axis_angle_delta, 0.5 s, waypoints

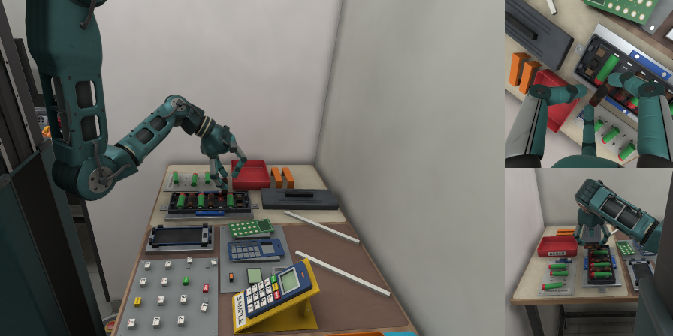R 357 159 77, 34 -2 -94, -94 5 -34, 44, tips 0 -12 145, 35 20 153, -33 19 153. Base. Camera 280 -575 496, 17 87 -46, 99 -16 5

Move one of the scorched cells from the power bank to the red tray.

position: 5.3 10.2 -0.8; rotation: -0.85 0.53 0.04 0.1; gripper: 2.9; thumb: 0.0 0.0 0.0; index: -3.2 -1.9 -1.4; middle: 3.2 -1.9 -1.5
base: 0.0 0.0 0.0
